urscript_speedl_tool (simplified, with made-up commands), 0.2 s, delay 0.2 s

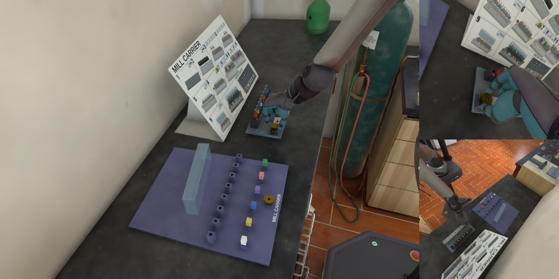R 131 625 713, -1 100 0, -75 0 66, 9, tips 13 30 124, 16 63 125, 6 45 62, -10 43 56, -22 42 51. Base. Camera 673, -9 68 73, 99 13 0

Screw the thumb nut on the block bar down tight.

speedl(in_tool([-0.001, 0.002, 0.000, -0.01, 0.00, 0.56]), a=5)
rq_move(255)
set_thumb([0.007, 0.003, -0.004])
set_index([0.000, 0.000, 0.000])
set_middle([0.000, 0.000, 0.000])
set_ring([0.000, 0.000, 0.000])
set_little([0.000, 0.000, 0.000])
set_base([0.000, 0.000, 0.00])
